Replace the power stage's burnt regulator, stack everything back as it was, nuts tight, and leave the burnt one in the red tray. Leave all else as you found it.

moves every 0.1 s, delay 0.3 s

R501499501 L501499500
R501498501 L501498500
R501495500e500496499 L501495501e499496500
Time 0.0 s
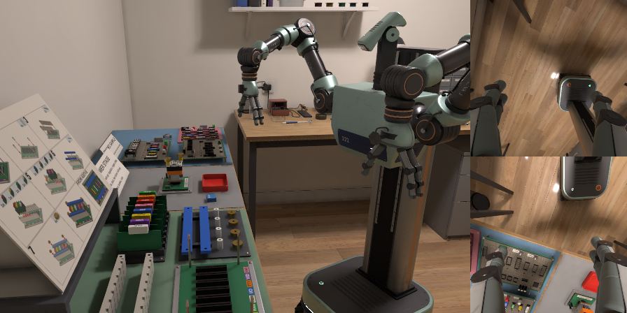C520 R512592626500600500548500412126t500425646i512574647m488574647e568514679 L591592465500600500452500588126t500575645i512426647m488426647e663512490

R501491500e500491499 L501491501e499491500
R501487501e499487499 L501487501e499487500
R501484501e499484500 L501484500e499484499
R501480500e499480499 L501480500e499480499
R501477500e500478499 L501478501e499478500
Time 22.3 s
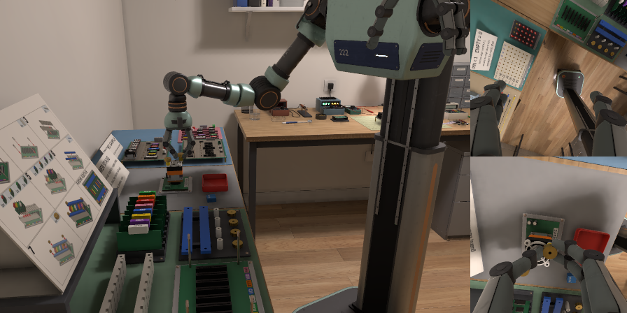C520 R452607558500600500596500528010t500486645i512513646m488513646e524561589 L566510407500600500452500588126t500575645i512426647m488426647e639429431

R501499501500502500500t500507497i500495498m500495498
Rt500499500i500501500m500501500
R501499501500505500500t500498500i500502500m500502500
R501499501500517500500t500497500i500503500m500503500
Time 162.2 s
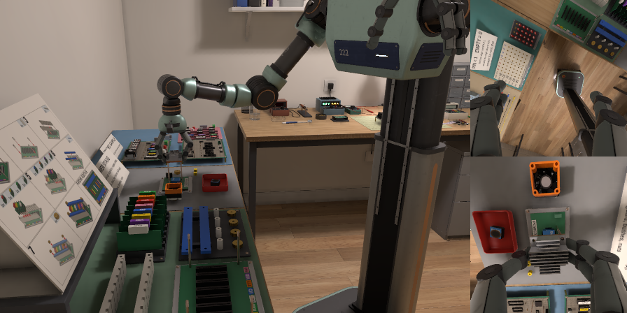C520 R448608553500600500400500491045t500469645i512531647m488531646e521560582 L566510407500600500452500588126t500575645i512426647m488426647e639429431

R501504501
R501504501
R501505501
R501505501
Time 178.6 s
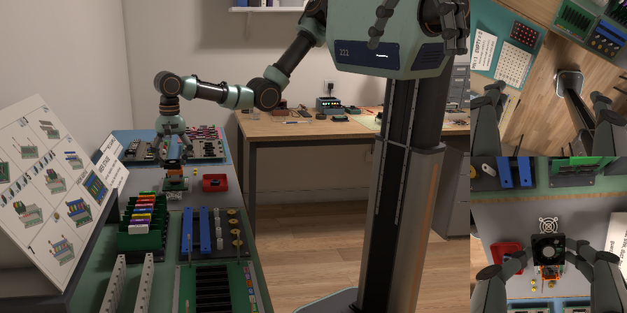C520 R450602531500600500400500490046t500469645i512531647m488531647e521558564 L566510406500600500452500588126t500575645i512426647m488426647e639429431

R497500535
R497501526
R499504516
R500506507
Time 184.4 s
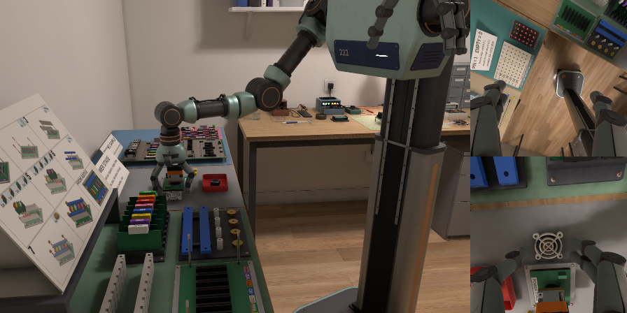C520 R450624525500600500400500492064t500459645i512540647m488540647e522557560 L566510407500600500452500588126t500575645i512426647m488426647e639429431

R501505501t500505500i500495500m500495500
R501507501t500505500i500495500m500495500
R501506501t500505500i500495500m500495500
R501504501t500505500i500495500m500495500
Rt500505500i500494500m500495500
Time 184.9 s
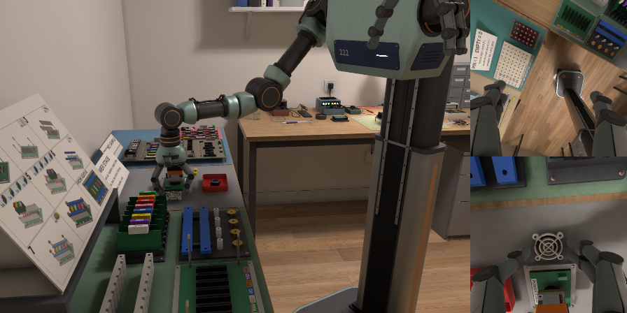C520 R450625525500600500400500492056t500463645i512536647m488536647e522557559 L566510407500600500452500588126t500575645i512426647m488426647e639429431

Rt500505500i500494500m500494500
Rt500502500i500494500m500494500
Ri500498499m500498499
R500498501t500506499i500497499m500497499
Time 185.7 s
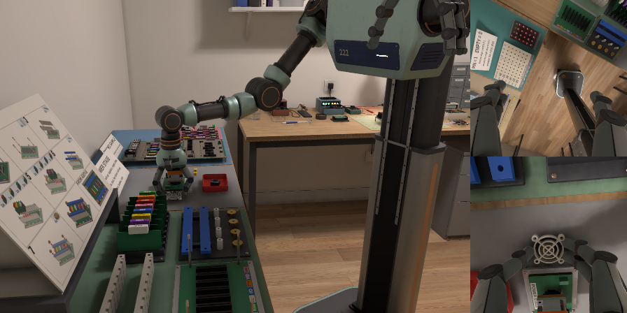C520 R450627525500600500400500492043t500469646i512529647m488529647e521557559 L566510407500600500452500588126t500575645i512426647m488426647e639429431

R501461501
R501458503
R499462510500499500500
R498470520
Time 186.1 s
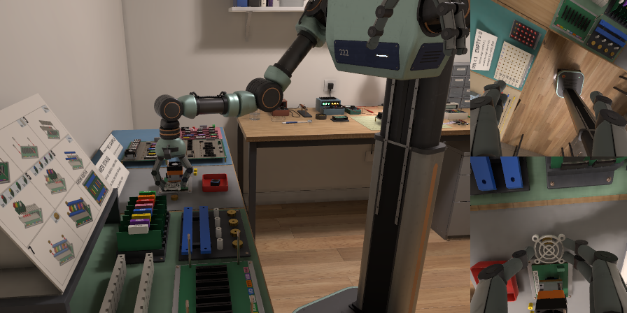C520 R450617525500600500400500492042t500470646i512529647m488529646e522558560 L566510407500600500452500588126t500575645i512426647m488426647e639429431

R497482530
R496491537
R496497542
R496499541
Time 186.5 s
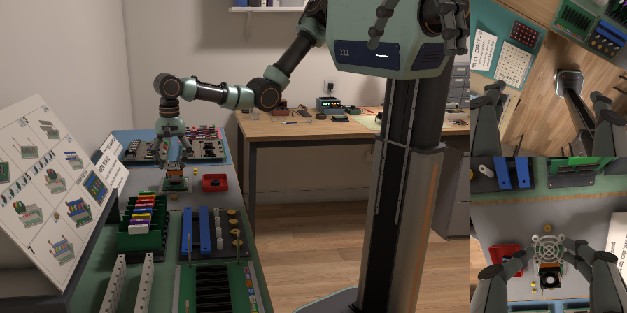C520 R450603530500600500400500491042t500470646i512529647m488529646e521558563 L566510406500600500452500588126t500575645i512426647m488426647e639429431

R496500536500499500500
R497501528
R499503516
R500505507
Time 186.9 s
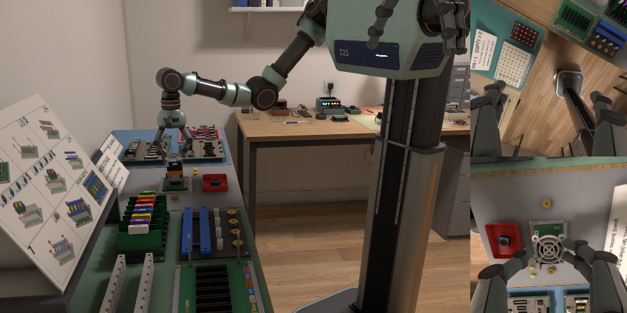C520 R449602547500600500400500491042t500470646i512529647m488529646e521559576 L566510407500600500452500588126t500575645i512426647m488426647e639429431

R500504502
R501502501
hold
hold
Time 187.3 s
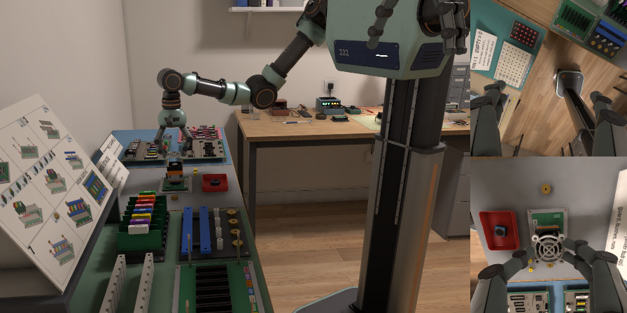C520 R448604553500600500400500490042t500470646i512529647m488529646e521559583 L566510407500600500452500588126t500575645i512426647m488426647e639429431

hold
R501500500500499500500
hold
R501501501500498500500
R501502501500498500500
R502502501
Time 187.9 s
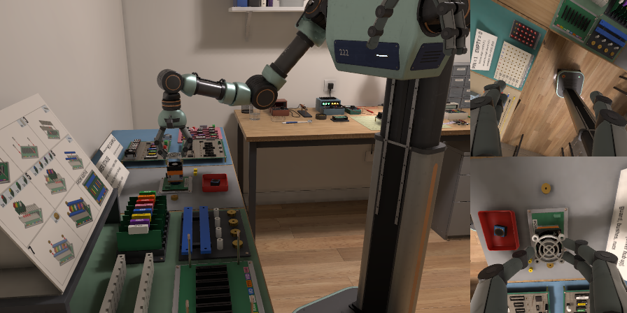C520 R448604553500600500401500490042t500470646i512529647m488529646e521559583 L566510407500600500452500588126t500575645i512426647m488426647e639429431

R501502501
R501502501
R501502501
R501502501
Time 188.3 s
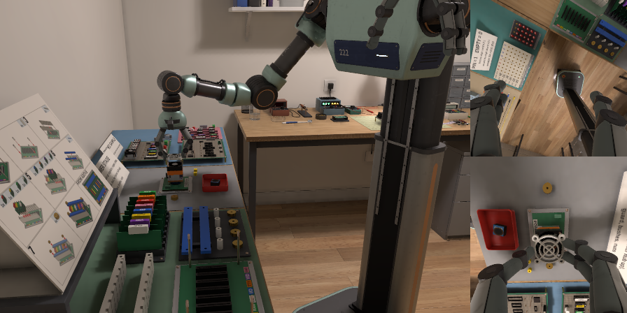C520 R448605553500600500401500488042t500470646i512529647m488529646e521560583 L566510407500600500452500588126t500575645i512426647m488426647e639429431

R501503501
R501504501
R501504500
R501504500
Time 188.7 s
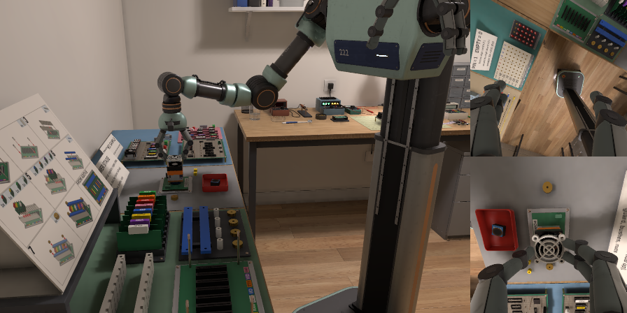C520 R448606553500600500401500488042t500470646i512529647m488529646e521560583 L566510407500600500452500588126t500575645i512426647m488426647e639429431

R501504501
R501504501
R501503501
R501502501
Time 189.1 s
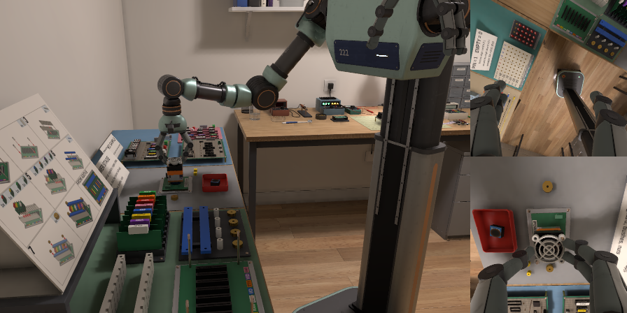C520 R448609553500600500401500488042t500470646i512529647m488529646e521560582 L566510407500600500452500588126t500575645i512426647m488426647e639429431

R501502501
hold
hold
hold
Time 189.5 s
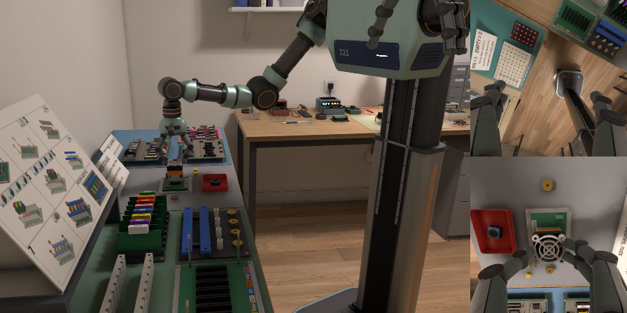C520 R448610553500600500401500488042t500470646i512529647m488529646e522560582 L566510407500600500452500588126t500575645i512426647m488426647e639429431

Rt500503499i500498500m500498500
R501499500t500499500i500499500m500499500
R501498500t500498500i500501500m500502500
Rt500497500i500503500m500503500
R501496501t500496500i500504500m500504500
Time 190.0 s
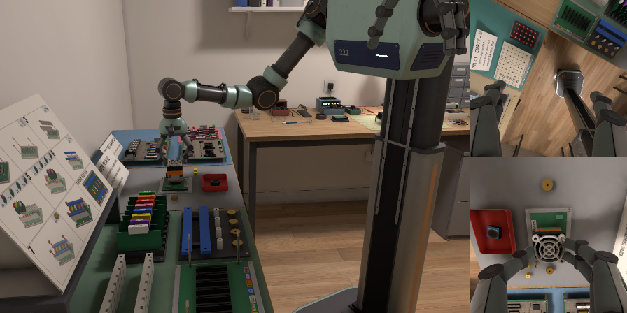C520 R448611553500600500401500488043t500470646i512529647m488529646e522560582 L566510407500600500452500588126t500575645i512426647m488426647e639429431

R501492501t500495500i500505500m500504500
R500486501t500497500i500503500
R501482502
R504481507
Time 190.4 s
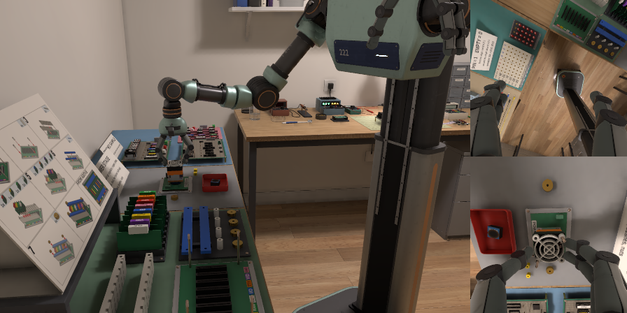C520 R448610553500600500401500488048t500467646i512532647m488532647e522560582 L566510407500600500452500588126t500575645i512426647m488426647e639429431

R508484515
R515491527500501500500
R520498537
R523502543
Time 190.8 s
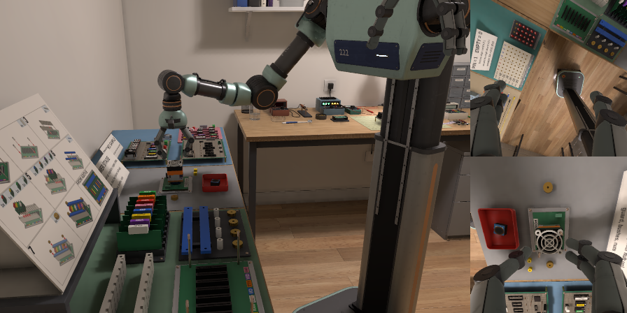C520 R449604554500600500401500488054t500464646i512535647m488534647e521560584 L566510407500600500452500588126t500575645i512426647m488426647e639429431

R523506543
R519518534500501499500
R513531522
R506539511500501500500
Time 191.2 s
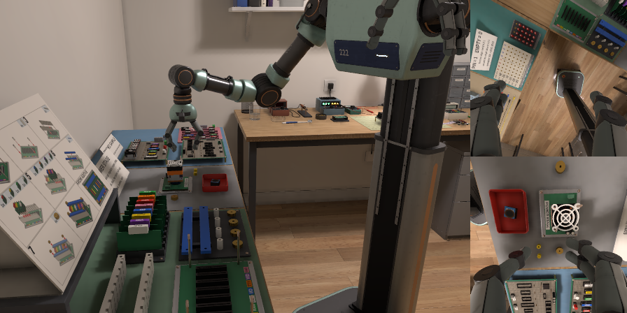C520 R457602567500600500401500489054t500464646i512535647m488534647e527560601 L566510407500600500452500588126t500575645i512426647m488426647e639429431

R503542504500501500500
R501531500
R501520500
R501508500
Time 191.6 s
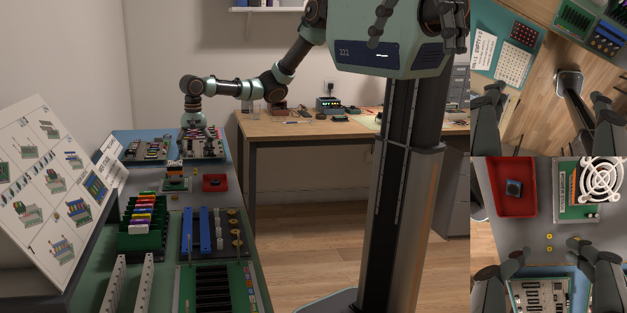C520 R463614577500600500401500490054t500464646i512535647m488534647e534560612 L566510407500600500452500588126t500575645i512426647m488426647e639429431

hold
R501499501
hold
Rt500505500i500496500m500496500
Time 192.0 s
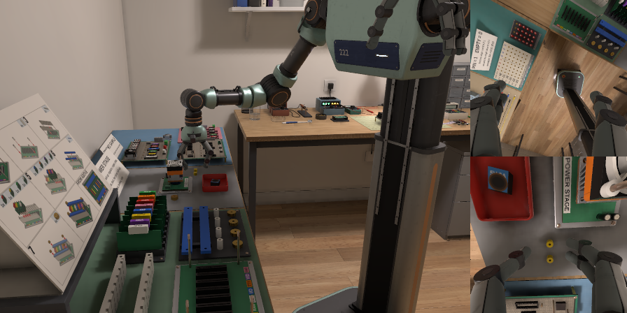C520 R463624577501600500400501490054t500464646i512535647m488534647e536562608 L566510407500600500452500588126t500575645i512426647m488426647e639429431

R501502501t500512500i500488500m500488500
R501506501t500513500i500488500m500488500
R502511501t500512500i500488500m500488500
R502512501t500504499i500497500m500498500
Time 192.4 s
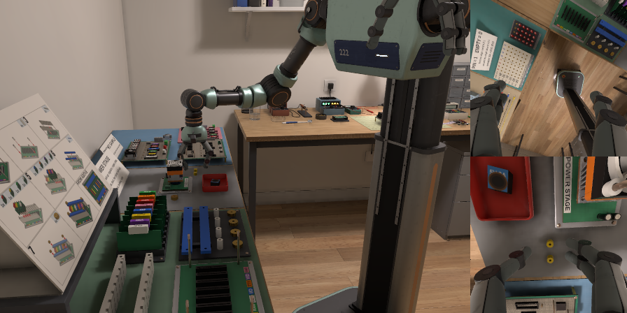C520 R463624577500600500400500490050t500466646i512533647m488533647e536562608 L566510407500600500452500588126t500575645i512426647m488426647e639429431

R502510501t500506498i500496499m500496499
R501507500t500502500i500499500m500499500
Rt500505499i500496499m500496499
hold
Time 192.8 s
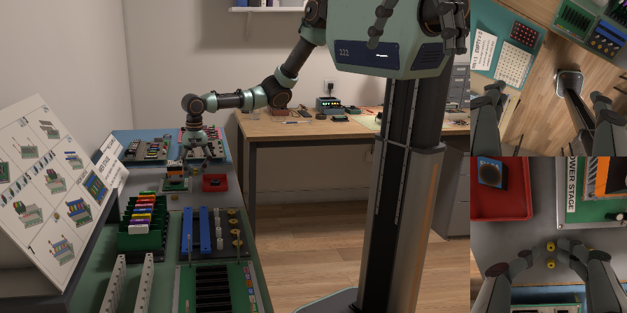C520 R463628578501600500400501490026t500478646i512522647m488522647e536563607 L566510407500600500452500588126t500575645i512426647m488426647e639429431

Rt500503499i500497499
Rt500498501i500500501m500500501
Rt500501501i500498501m500498501
Rt500503501i500497501m500497501
Ri500495500m500495500
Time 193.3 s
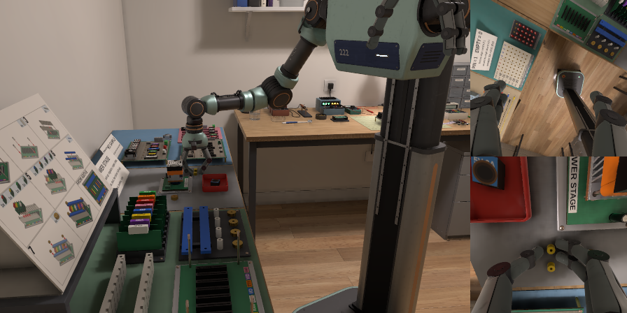C520 R463630577500600500400500490019t500483645i512518646m488518646e537564606 L566510407500600500452500588126t500575645i512426647m488426647e639429431

Rt500505500i500495500m500495500
Rt500505500i500495500m500495500
Rt500505500i500495500m500495500
Rt500505500i500495500m500495500
Rt500500499i500494500m500495500
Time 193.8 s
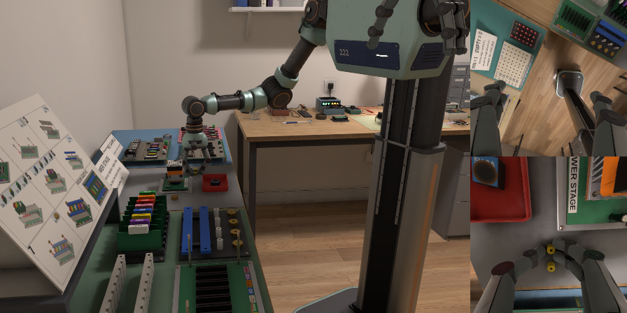C520 R463630577500600500400500490010t500487645i512514647m488514647e537564606 L566510407500600500452500588126t500575645i512426647m488426647e639429431

Rt500502499i500498499m500498499
Rt500504498i500497498
Rt500506498m500498498
Ri500498499m500498499
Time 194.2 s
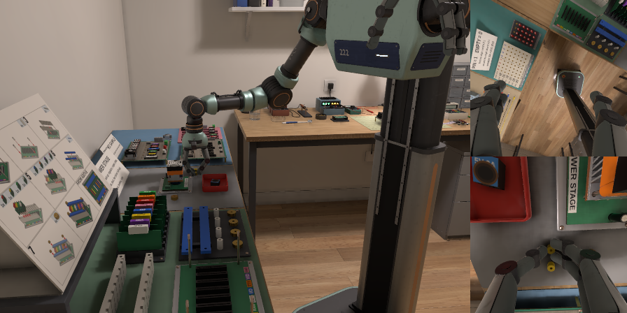C520 R463629577500600500400500490004t500489646i512510648m488510647e537564606 L566510407500600500452500588126t500575645i512426647m488426647e639429431

Rt500504499
hold
hold
R500496500
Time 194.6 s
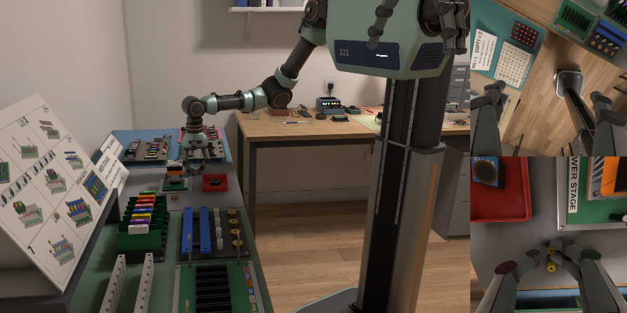C520 R463630577500600500400500490003t500490645i512510647m488510646e537564606 L566510407500600500452500588126t500575645i512426647m488426647e639429431

R500492500
R500484501
R501479501
R501472500
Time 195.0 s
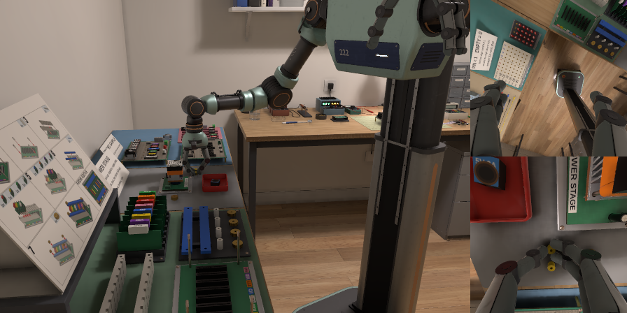C520 R463629577501600500400501490003t500490646i512511647m488510647e537564606 L566510407500600500452500588126t500575645i512426647m488426647e639429431

R501469500
R501468500
R500469501
R499470499
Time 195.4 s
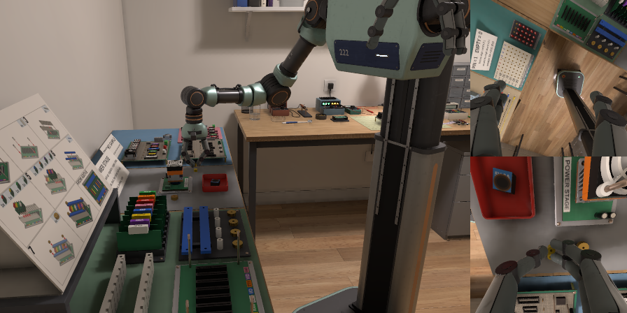C520 R463619577500600500400500490003t500490646i512511647m488510647e536562610 L566510407500600500452500588126t500575645i512426647m488426647e639429431

R499472495
R497478489
R493484484
R491491478
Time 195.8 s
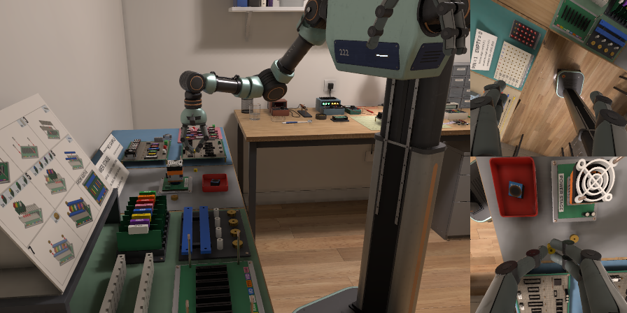C520 R462607577500600500400500490003t500490646i512511647m488510647e533558614 L566510407500600500452500588126t500575645i512426647m488426647e639429431

R490497475
R490499474
R490499475
R491500478
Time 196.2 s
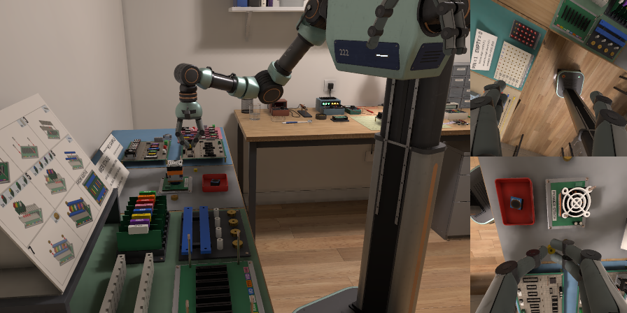C520 R459601570501600500400501490003t500490646i512511647m488510647e529559607 L566510407500600500452500588126t500575645i512426647m488426647e639429431

R494501483
R497503490
R499504496
R500503500
